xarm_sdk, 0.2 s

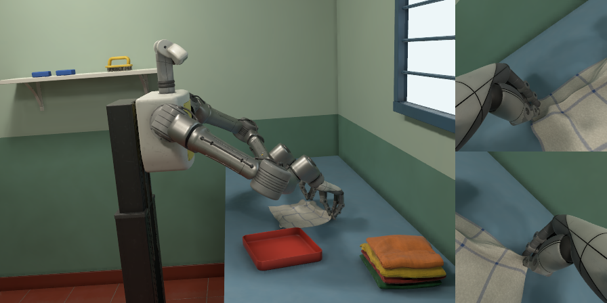R 658 -46 836, 2 1 -100, 97 23 2, 0, tips 18 46 133, 25 59 135, 6 58 135, -11 54 131. L 607 163 834, 3 1 -100, -98 -18 -3, 0, tips 18 -45 134, 25 -58 135, 7 -57 135, -11 -59 132. Base. Camera 297 -1704 1482, -2 98 -22, 100 0 -7
right.set_servo_cartesian([657.9, -46.5, 835.7, 178.6, -0.3, 103.2])
right.set_gripper_position(0)
right.move_thumb(17.9, 46.4, 133.5)
right.move_index(24.7, 59.1, 135.2)
right.move_middle(6.3, 58.2, 134.6)
right.move_ring(-11.2, 53.5, 131.2)
left.set_servo_cartesian([606.6, 163.5, 833.7, -178.4, 0.2, -79.7])
left.set_gripper_position(0)
left.move_thumb(17.7, -45.4, 133.6)
left.move_index(25.2, -57.5, 135.4)
left.move_middle(6.6, -57.2, 134.8)
left.move_ring(-11.2, -58.9, 131.5)
base.move(0.0, 0.0, 0.0)

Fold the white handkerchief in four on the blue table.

right.set_servo_cartesian([657.7, -46.4, 835.7, 178.6, -0.3, 103.2])
right.move_thumb(18.9, 61.1, 127.9)
right.move_index(22.7, 49.0, 131.3)
right.move_middle(6.0, 54.5, 133.1)
right.move_ring(-11.2, 54.1, 131.2)
left.set_servo_cartesian([607.5, 165.7, 834.0, -177.5, 0.1, -81.2])
left.set_gripper_position(186)
left.move_thumb(14.8, -29.1, 133.9)
left.move_index(25.3, -70.5, 135.5)
left.move_middle(6.6, -68.6, 134.9)
left.move_ring(-11.1, -69.1, 131.0)
base.move(0.0, 0.1, 0.0)
